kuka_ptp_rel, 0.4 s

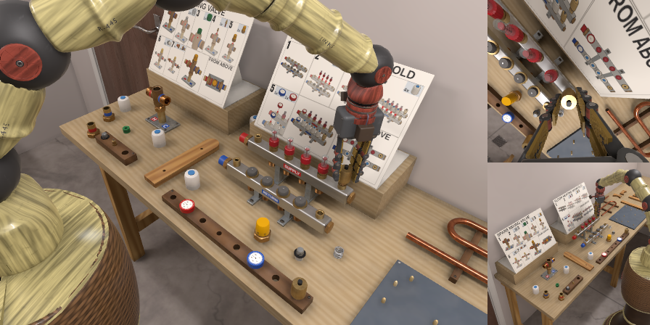R joints 48 37 22 66 0 55 100, 510 -532 161, 0 0 -100, 53 -85 0, 31. Torso joints 312. Base. Camera -201 -558 760, 70 29 -65, 38 -92 0

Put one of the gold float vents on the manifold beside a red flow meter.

PTP_REL {A1 -0.07, A2 -0.33, A3 0.16, A4 0.22, A5 0.01, A6 -0.28, A7 50.59}
GRIP(0.4)
